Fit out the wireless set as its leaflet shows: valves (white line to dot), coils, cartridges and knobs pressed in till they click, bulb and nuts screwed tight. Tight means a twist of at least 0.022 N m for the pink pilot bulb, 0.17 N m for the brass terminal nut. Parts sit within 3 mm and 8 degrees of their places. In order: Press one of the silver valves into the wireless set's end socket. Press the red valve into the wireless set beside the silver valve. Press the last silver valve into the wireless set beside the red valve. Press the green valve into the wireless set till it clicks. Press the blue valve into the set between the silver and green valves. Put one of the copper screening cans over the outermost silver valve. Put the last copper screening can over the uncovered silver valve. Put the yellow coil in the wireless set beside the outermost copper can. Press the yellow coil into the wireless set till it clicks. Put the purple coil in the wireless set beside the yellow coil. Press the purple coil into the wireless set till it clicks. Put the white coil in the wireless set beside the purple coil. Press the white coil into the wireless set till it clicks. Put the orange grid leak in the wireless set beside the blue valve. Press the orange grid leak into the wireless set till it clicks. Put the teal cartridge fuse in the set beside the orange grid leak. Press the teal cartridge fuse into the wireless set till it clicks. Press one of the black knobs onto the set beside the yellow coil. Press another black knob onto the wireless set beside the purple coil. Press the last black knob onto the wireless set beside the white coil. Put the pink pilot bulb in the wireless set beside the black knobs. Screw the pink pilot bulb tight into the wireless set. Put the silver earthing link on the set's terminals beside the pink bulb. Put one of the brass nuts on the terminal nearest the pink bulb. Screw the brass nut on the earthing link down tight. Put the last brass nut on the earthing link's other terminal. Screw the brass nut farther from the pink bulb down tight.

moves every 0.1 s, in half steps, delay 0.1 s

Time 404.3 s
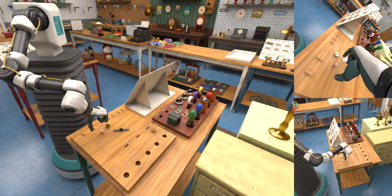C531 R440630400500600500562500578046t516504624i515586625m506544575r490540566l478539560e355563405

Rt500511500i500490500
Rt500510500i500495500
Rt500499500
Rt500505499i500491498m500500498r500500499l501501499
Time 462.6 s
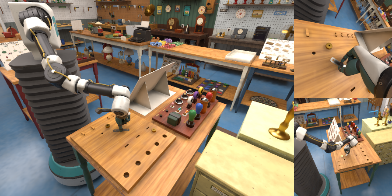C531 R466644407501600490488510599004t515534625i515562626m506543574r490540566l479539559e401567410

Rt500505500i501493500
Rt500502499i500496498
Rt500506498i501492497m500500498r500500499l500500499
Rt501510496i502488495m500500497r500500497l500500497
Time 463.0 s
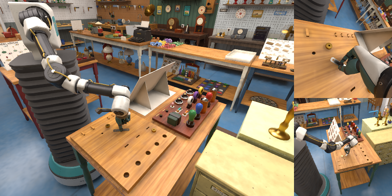C531 R466644407501600490488510599001t515535625i516559626m506543574r490540566l479539559e401567410

Rt501512496i502488496m500500497
Ri502488496m500500497r500500497l501500497
Rm500500497r500500497
R495484497498498501500m500500497r500500497l500501498
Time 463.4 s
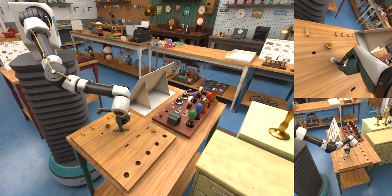C531 R466644407501600490488510599000t515536624i516558625m506544571r491540562l479539556e401567410

R492456494498496501500m500500497r500500497l500500498
R483442480500488500500
R470456461500476500500m500500497r500501498l500501498
R461476446500466500500
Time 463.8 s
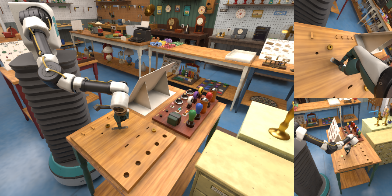C531 R464637404502599490483510598000t515536624i516558626m506544567r491540559l479540553e398564405

R457488441500462500500m500500497r499501498
R457492441500462500500
R459494440498464501500m500501498r499501499l500501499
R465494453498472501500
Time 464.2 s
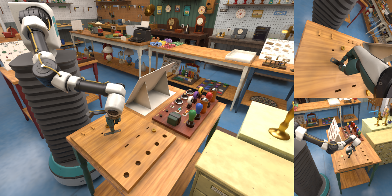C531 R456635391505599491458511590000t515536624i516558626m506544564r490541557l479541552e397560400

hold
R492494496500496500500r500502499
hold
R499496503498500501500
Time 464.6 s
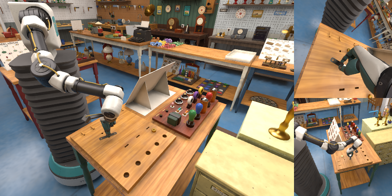C531 R453635387506599491450511586000t515536624i516558626m506545563r490543556l478542551e396558399

hold
hold
hold
B505499506
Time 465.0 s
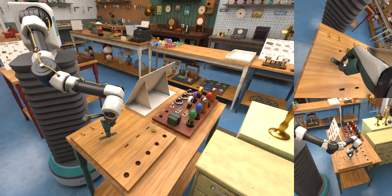C531 R453635387505599490450511586000t515536624i516558626m506545563r490543556l478542551e396559399

B514497516
B523495526
R508500506501500502500 B531493535
B538492543
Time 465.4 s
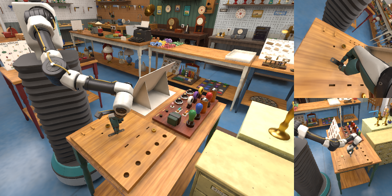C531 R466634394506599491445511583000t515536624i516558626m506545563r490543556l478542551e407559403

B543491548
B547491552
R497494503 B546491552
B544491550
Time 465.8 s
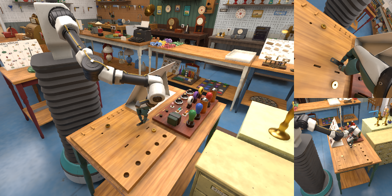C531 R501635418507599492433510574000t515536624i516558626m506545563r490543556l478542551e439559417

B539492545
B533493538
B525495529
B516497518
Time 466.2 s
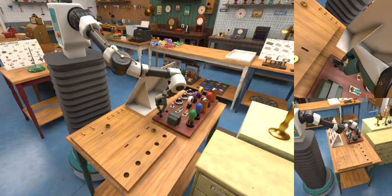C531 R527635442507599493424510564000t515536624i516558626m506545563r490543556l478542551e466559433

hold
hold
hold
hold
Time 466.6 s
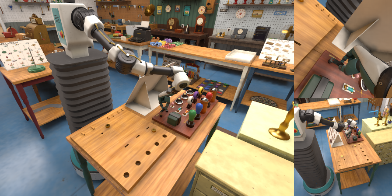C531 R530635446508599493423511563000t515536624i516558626m506545563r490543556l478542551e472558438

Rt502512496
hold
hold
hold
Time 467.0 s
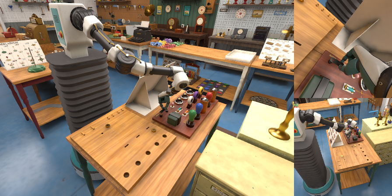C531 R530635446508599493423511563000t516537624i516559626m506545563r490543556l478542551e473559438

hold
R498492501
R500492500500502500500
hold
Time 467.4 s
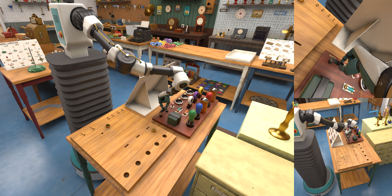C531 R530634446508599493423511563000t516537624i516559626m506545563r490543556l478542551e473559438

hold
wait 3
R496496501
R496500501
R496504501
